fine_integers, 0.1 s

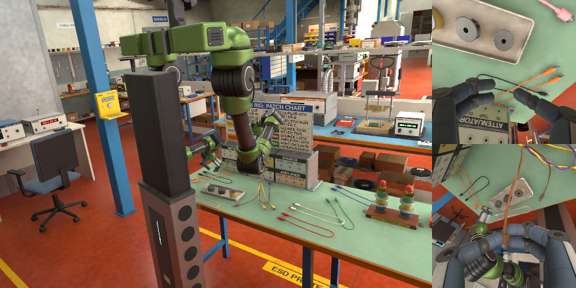R 448 105 293, -35 43 -83, -36 -88 -31, 3, tips 0 -9 126, 12 11 130, -12 12 131. L 373 320 110, 25 12 -96, -43 90 0, 26, tips 0 22 129, 12 -21 131, -12 -21 131. Base. Camera -623 -970 838, 59 74 -33, 76 -65 -9
44828,10518,29280,-26487,4092,6038,322,0,-859,12612,1151,1131,12961,-1152,1214,13131,37251,31977,11013,-6248,28013,941,2625,0,2242,12929,1152,-2093,13097,-1151,-2093,13097,0,0,0

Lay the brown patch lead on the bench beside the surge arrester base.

45391,9105,35623,-25805,1790,6522,0,0,924,11223,1152,-423,11961,-1151,-780,11829,37239,31982,11007,-6250,28015,940,2626,0,2184,12940,1152,-2099,13107,-1151,-2099,13107,21,-12,-1
